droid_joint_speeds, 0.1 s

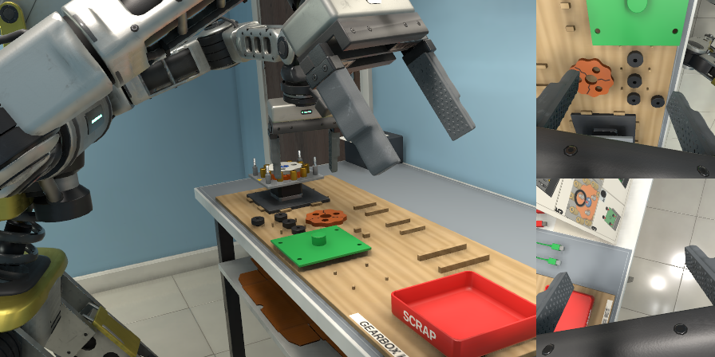R joints 126 70 -96 88 -110 102 -123, 470 -514 289, 37 -41 -83, -74 -67 0, 110. L joints 109 4 -99 75 107 -97 -17, 449 -7 140, -1 16 -99, -100 -5 0, 86. Torso joints 303. Base. Camera 328 -906 378, 6 96 -27, 99 -9 -8

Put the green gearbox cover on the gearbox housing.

[0.00, -0.01, 0.00, 0.00, 0.00, 0.01, 0.01, 0.00, -0.29, -0.21, 0.02, -0.20, -0.13, 0.47, 0.65, 0.21, 0.000, 0.000, 0.000, 0.00]
